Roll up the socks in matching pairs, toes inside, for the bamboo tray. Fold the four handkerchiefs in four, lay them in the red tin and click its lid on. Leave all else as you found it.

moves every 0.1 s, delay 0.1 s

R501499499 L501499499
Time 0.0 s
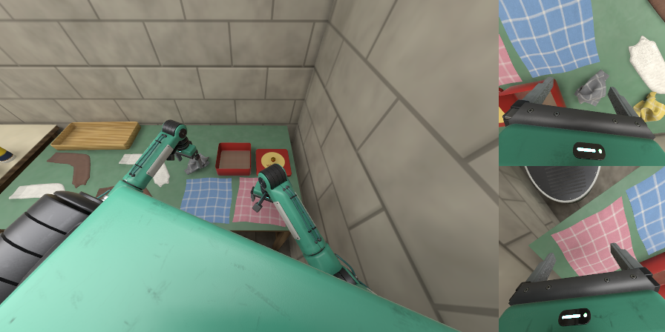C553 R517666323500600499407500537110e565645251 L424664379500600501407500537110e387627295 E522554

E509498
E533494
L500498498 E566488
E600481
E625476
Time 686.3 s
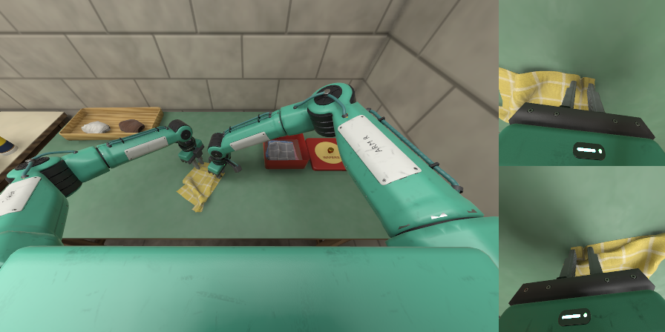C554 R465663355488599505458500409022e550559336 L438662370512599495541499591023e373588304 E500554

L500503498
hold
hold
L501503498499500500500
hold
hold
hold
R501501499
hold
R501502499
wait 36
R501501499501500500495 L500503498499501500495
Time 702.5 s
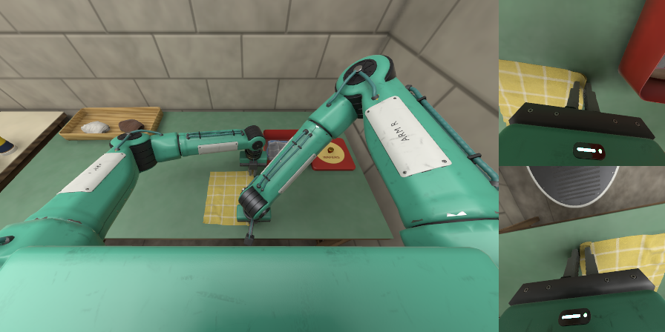C554 R503661301500600506400500498017e563546337 L503660356500600493600501501018e417589328 E500554

R507500499e517511500 L506500499
R505500499500500500509e516509500 L505499499501500500509
R504500499e514510499 L504499499
R504499499500500500508e511507499 L504498499500500500509
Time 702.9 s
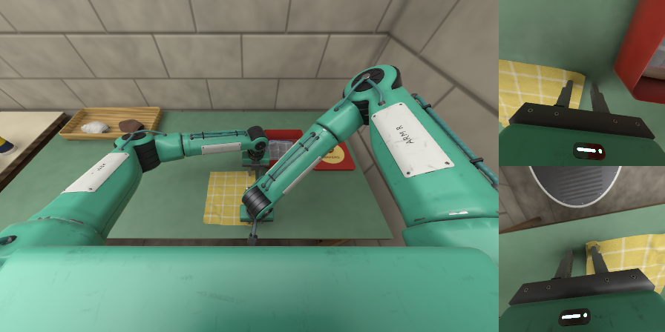C554 R506661301500600505400500498036e569550337 L505660356499600494600501501036e420589328 E500554

R503500499e509506499 L503499499
R501498499e506501500 L501498499
R500491499e503493500 L499491499e501501500
R499482499e502485500 L498482499e496493502
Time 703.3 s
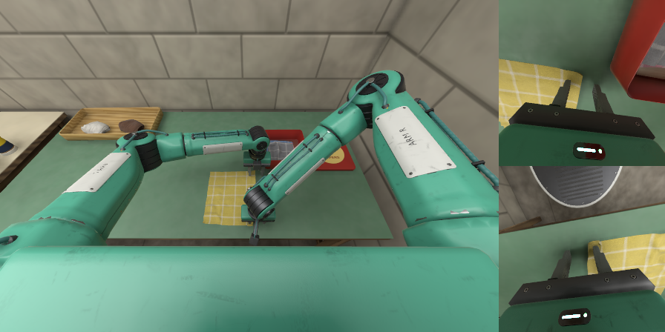C554 R507660301500600505400500498044e572553337 L506659356499600493600501501045e421589328 E500554

R497477499e502482499 L497477499e495487504
R495478499e499483499 L496477499
R490487499 L491486499
R484495499 L483495499
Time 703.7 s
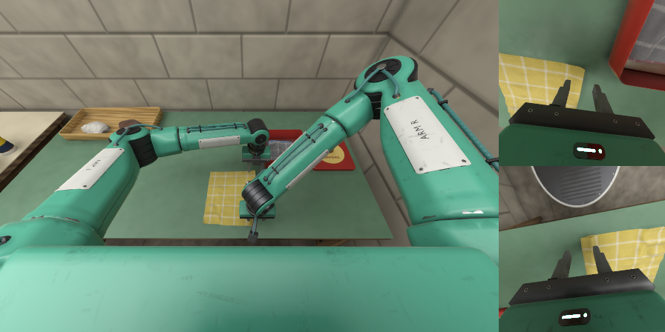C554 R505652301500600505400500499044e572546337 L505651356500600493600501501045e419585329 E500554

R475500499 L474500500
R467501499 L468501499500500500497
R465501499e470507501 L465500499500500500497
R466500499e471504500 L466500499
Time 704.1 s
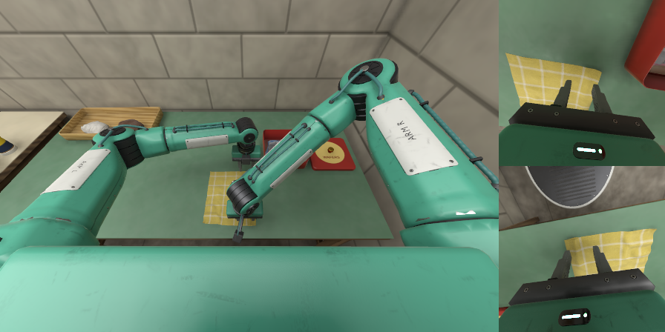C554 R494652301500600505400500499044e564547337 L493651356500600493600501501042e410584327 E500554

R472500499 L472500499
R480500498 L480501499
R490500499 L490499499
hold
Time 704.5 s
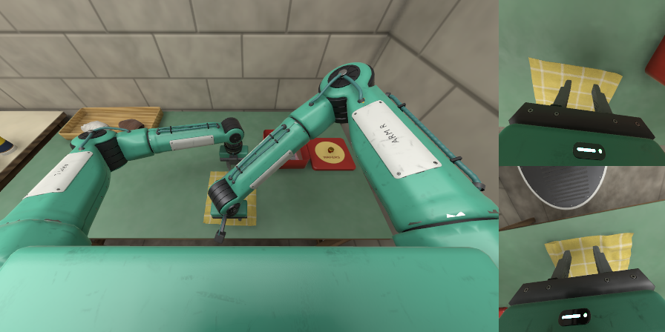C554 R484652300501600505400501498044e554549337 L483651356500600493600500501042e400583324 E500554

hold
hold
R501505500 L501505499
R501511501 L501512500501501500500
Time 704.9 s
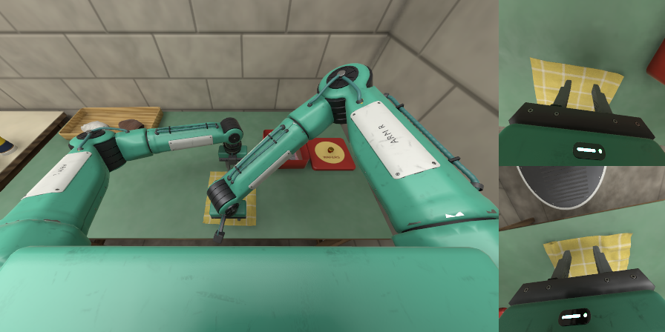C554 R483652301500600505400500498044e553549337 L482651356500600493600501501042e399583323 E500554

R502517502 L502518500
R502519503499501501500 L503518500501500499500
R502517502 L503516500
R502512501e501507500 L501513500
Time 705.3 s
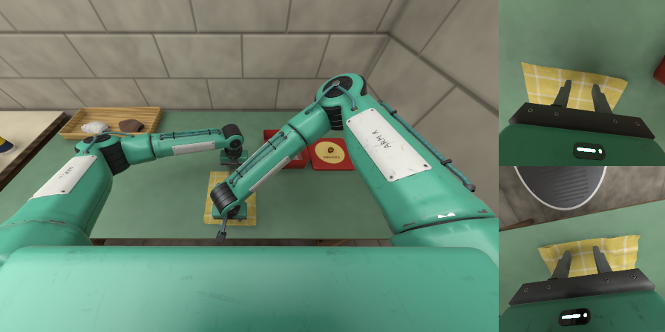C554 R484660302500600504400500499044e553554337 L483658356500600494600500501042e400586323 E500554

R502507500
L500501499
L501499499
hold
L501500499
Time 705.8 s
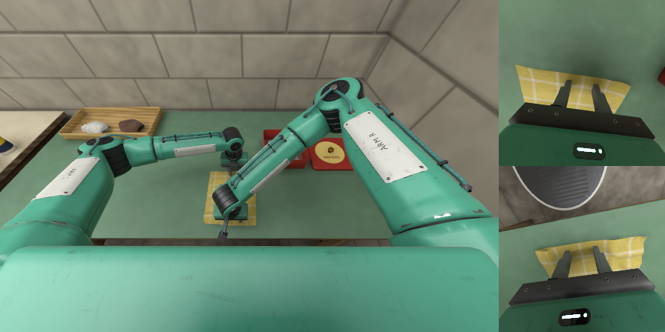C554 R484662302500600504400500499044e553556337 L483661357500600495600500501042e400588322 E500554

R500500500 L500501499
R500501500 L500502499
R501502499 L500503499
R501502499 L501503499
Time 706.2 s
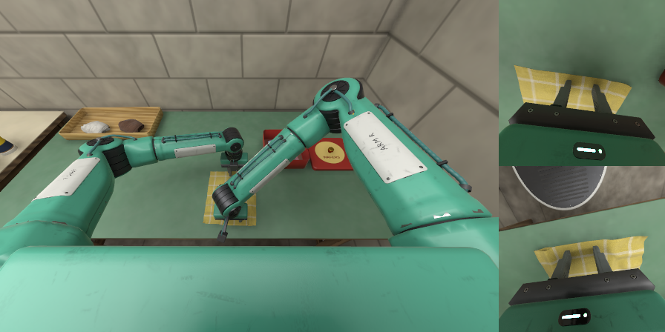C554 R484663302500600504400500499044e553557337 L483662357500600495600500501042e401588322 E500554

R501502499500500500497 L501503498
R501502499500500500494 L501503499500500500496
hold
hold
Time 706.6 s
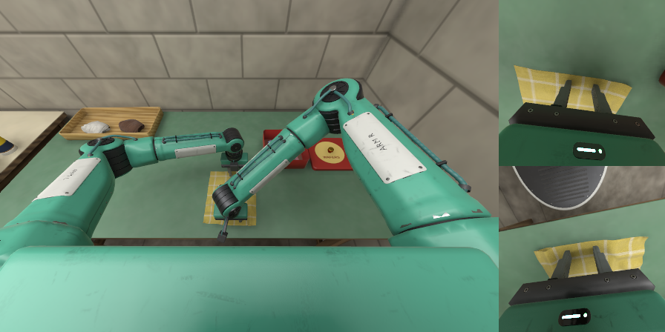C554 R484663303500600504400500499044e553557337 L483662357500600495600500501038e401589322 E500554

L500503498500500500497
hold
R500502499500500501497 L500502498
hold
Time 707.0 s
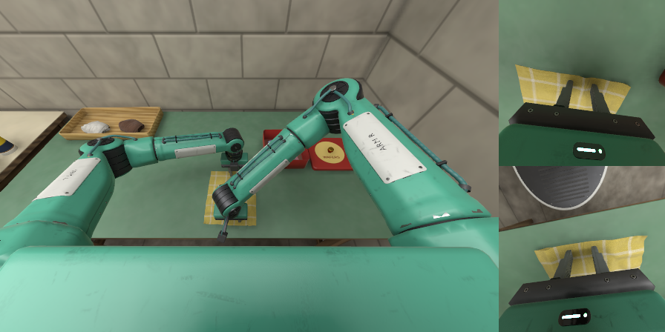C554 R484663303500600504400500499035e553557337 L483662357500600495600500501035e401589322 E500554

hold
R500501499500500500497 L500502498499500500497
hold
R500502499500500501495 L500503499500500500495
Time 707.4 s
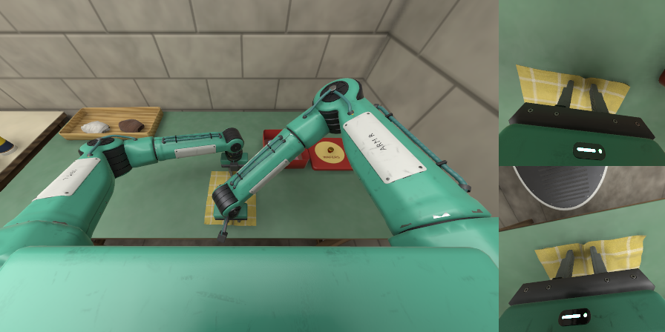C554 R484663302500600504400500499032e553557337 L483662357500600495600500501033e401589322 E500554

hold
R501502499500500500497 L500502499500500500497
hold
R500501500500500500497 L500503498499500500497
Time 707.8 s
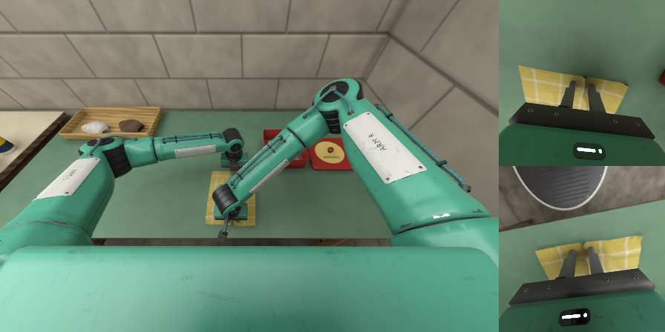C554 R484663303500600504400500499025e553557337 L483662357500600495600500501025e401589322 E500554

hold
R501502499500500501495 L500502498500500500495
R501502499
L500503499500500500497
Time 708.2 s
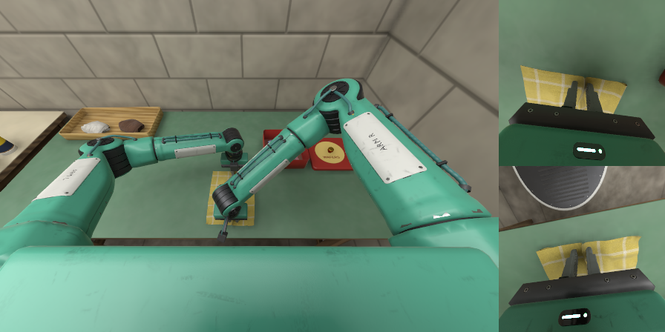C554 R484663302500600504400500499017e553557337 L483662357500600496600500501018e401589322 E500554

hold
R501502499501500500495 L500502498499500500497
hold
R500502499500500500494 L500503499500500500494
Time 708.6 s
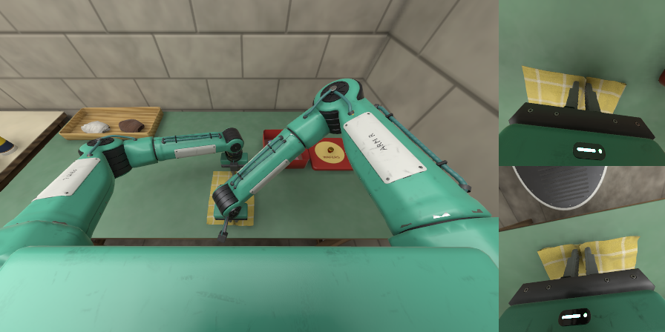C554 R484663302500600504400500499013e553557337 L483662357501600495600499501013e400589322 E500554

R500502499500500500494 L500503499500500500494
R501502499500500500495
R501502500500500500495
hold
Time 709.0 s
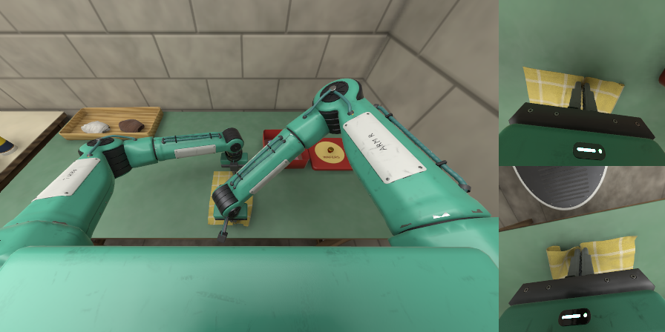C554 R484663303500600504400500499002e553557337 L483662357501600495600499501005e400589322 E500554

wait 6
L500502498
hold
L500503499
hold
hold
hold
hold
hold
L500502499
hold
L500503499
hold
hold
hold
L500502499
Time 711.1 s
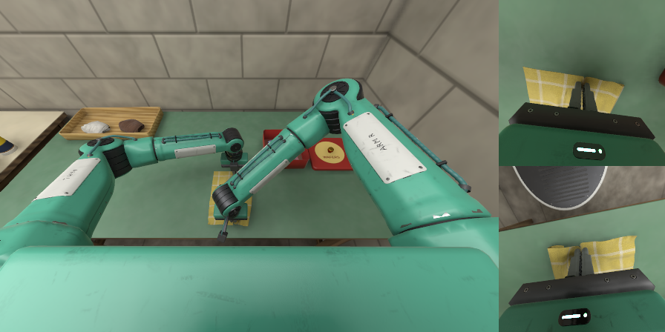C554 R484663303500600504400500499002e553557337 L483662357501600495600499501005e400589322 E500554

hold
L500503499
hold
hold
hold
hold
L500502499
hold
L500503499
hold
hold
hold
L500502499
hold
L500503499
hold
hold
hold
hold
L500502499
hold
L500503499
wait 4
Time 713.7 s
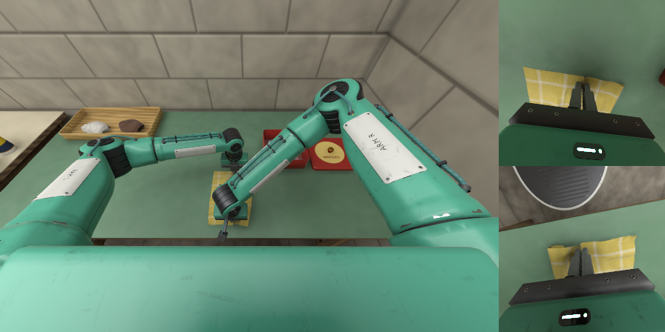C554 R484663303500600504400500499002e553557337 L483662357501600495600499501005e401589322 E500554

L500502499
hold
L500503499
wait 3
R500497499 L500498499
R500492499 L499492499499500501500
R499485499 L499485499499500501495
R499481499500500501500 L499480499
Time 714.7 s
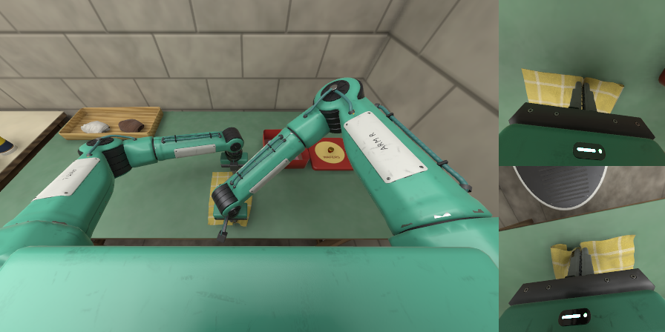C554 R484662302500600504400500499002e553556337 L483661357500600495600500501003e400588322 E500554

R499480499 L499478499
R498479499e502484500 L499478499e499495501
R496477499 L497478499e496488502
R493476498 L493476499
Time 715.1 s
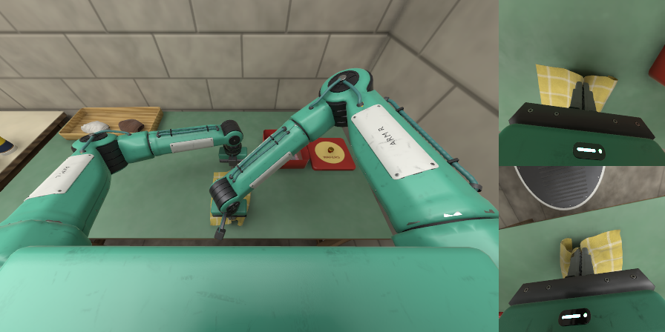C554 R483653302499600504400499499002e554551337 L482652357500600494600500501002e399585323 E500554

R490474498 L490472500
R488472498 L488472500
R486470499 L486470500
R485471499 L484471500
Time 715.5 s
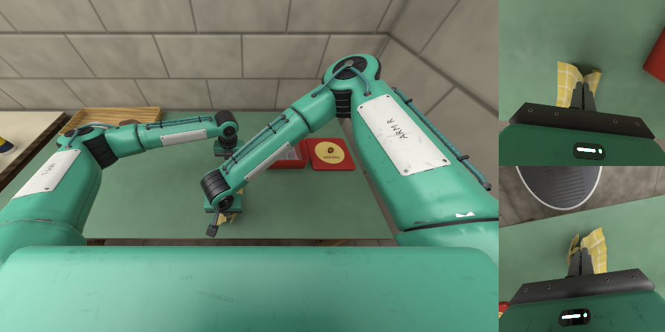C554 R479643302499600504400499499002e553544337 L479642357500600494600500501002e394579323 E500554

R485473498e491485497 L485472500
R486476498e491487497 L486476500
R489481499e495490498 L490481499
R493486499 L493486499
